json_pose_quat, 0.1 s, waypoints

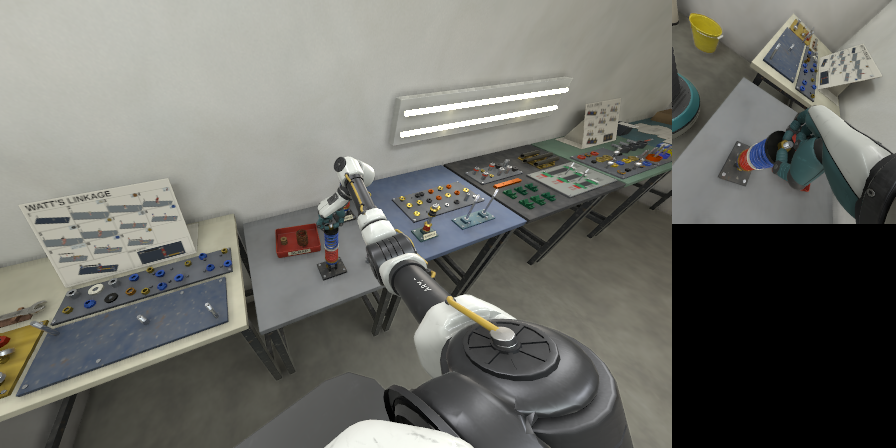R 560 -337 243, 0 0 -100, 26 97 0, 4, tips 18 33 106, 18 60 108, 7 44 66, -10 40 59, -21 40 53. Base. Head -32 43. Camera 64 -49 806, 62 -39 -68, -53 -85 0
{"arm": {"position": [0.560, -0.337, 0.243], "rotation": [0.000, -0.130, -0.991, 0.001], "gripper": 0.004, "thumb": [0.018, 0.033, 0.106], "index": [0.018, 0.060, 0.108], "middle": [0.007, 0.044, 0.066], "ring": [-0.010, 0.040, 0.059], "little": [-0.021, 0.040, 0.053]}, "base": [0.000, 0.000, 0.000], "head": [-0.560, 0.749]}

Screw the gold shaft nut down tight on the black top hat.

{"arm": {"position": [0.559, -0.338, 0.242], "rotation": [0.002, -0.332, -0.943, 0.000], "gripper": 0.000, "thumb": [0.020, 0.054, 0.093], "index": [0.023, 0.038, 0.093], "middle": [0.007, 0.045, 0.062], "ring": [-0.010, 0.041, 0.057], "little": [-0.021, 0.041, 0.051]}, "head": [-0.558, 0.749]}
